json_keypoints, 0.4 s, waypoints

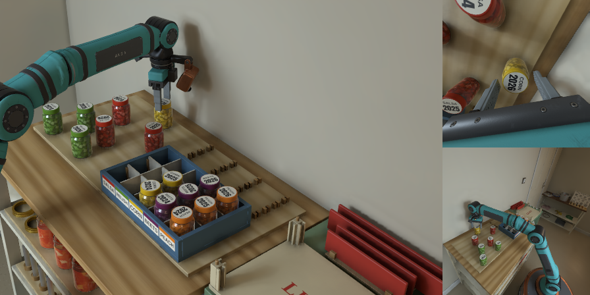R 816 465 99, 0 0 -100, 59 81 0, 68. Camera 371 -1114 946, 32 79 -53, 93 -36 3
{"arm": {"points": [815.5, 464.9, 218.5, 790.0, 429.4, 98.4, 842.0, 500.5, 98.6]}}

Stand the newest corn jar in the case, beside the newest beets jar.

{"arm": {"points": [815.5, 464.5, 212.1, 790.0, 429.0, 92.0, 842.0, 500.1, 92.2]}}
